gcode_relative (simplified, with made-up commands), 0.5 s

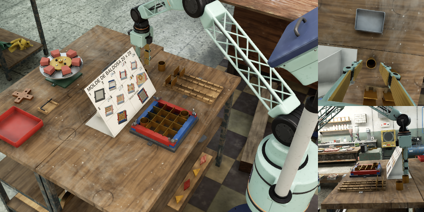R 965 -280 98, 0 0 -100, 0 -100 0, 70. Base. Camera -54 1171 1403, 39 -62 -68, -85 -53 0

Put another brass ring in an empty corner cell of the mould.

G91 G1 X0.1 Y-0.3 Z-30.6
